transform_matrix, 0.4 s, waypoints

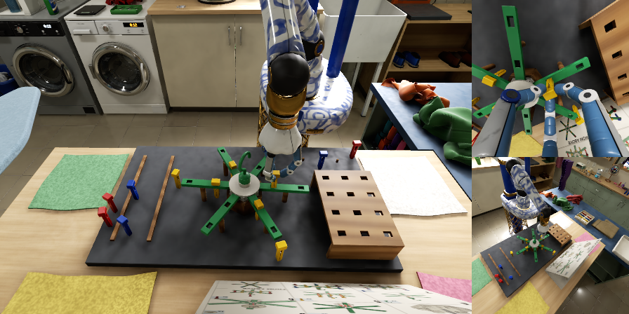R 514 -131 136, 1 0 -100, 88 47 1, 16, tips 0 -16 147, 14 8 146, -14 8 147. Base. Camera 965 -214 614, -73 -2 -69, -2 100 -1
matrix: -0.469 0.883 0.011 0.514 0.883 0.469 -0.002 -0.131 -0.007 0.009 -1.000 0.136; gripper: 0.016; thumb: 0.000 -0.016 0.147; index: 0.014 0.008 0.146; middle: -0.014 0.008 0.147
base: 0.000 0.000 0.000

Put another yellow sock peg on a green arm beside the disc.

matrix: -0.469 0.883 0.012 0.513 0.883 0.469 -0.002 -0.130 -0.007 0.010 -1.000 0.098; gripper: 0.001; thumb: 0.000 -0.012 0.145; index: 0.009 0.005 0.144; middle: -0.008 0.004 0.144
